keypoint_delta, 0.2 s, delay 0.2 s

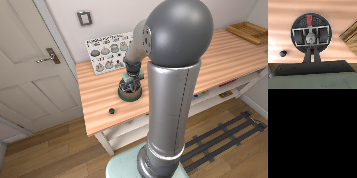R -4 538 455, -1 100 1, 89 1 47, 9. Camera 629, 0 77 64, 100 0 0

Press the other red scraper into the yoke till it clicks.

R500510500508501502492501494
